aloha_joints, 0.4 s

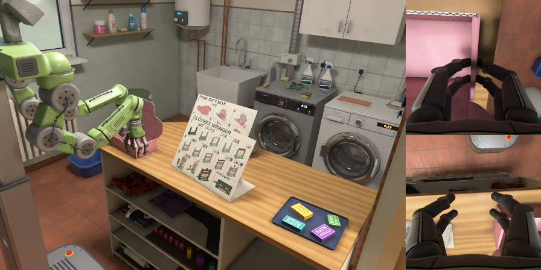R joints 0 -30 75 74 75 -165 -14, 429 -201 958, 0 0 -100, 0 100 0, 66, tips 18 -41 147, 18 41 147, -18 41 147, -18 -41 147. L joints -9 11 51 42 47 -130 -33, 579 112 910, 0 0 -100, 0 100 0, 3, tips 19 10 145, 18 -9 145, -18 -9 144, -18 9 144. Torso joints 750. Base. Camera -463 -1363 1739, 70 57 -43, 65 -76 4
[-0.164, 0.192, 0.890, 0.731, 0.826, -2.273, -0.583, 0.02, 0.019, 0.010, 0.145, 0.018, -0.009, 0.145, -0.018, -0.009, 0.144, -0.018, 0.009, 0.144, 0.001, -0.520, 1.303, 1.287, 1.314, -2.881, -0.253, 0.52, 0.018, -0.041, 0.147, 0.018, 0.041, 0.147, -0.018, 0.041, 0.147, -0.018, -0.041, 0.147, 0.750, 0.000, 0.000, 0.000]

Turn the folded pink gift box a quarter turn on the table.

[-0.162, 0.191, 0.891, 0.731, 0.827, -2.274, -0.583, 0.00, 0.019, -0.016, 0.129, 0.017, 0.029, 0.116, -0.019, 0.027, 0.118, -0.019, -0.029, 0.116, -0.004, -0.522, 1.305, 1.287, 1.312, -2.880, -0.249, 0.52, 0.018, -0.041, 0.147, 0.018, 0.041, 0.147, -0.018, 0.041, 0.147, -0.018, -0.041, 0.147, 0.751, 0.001, -0.028, 0.049]
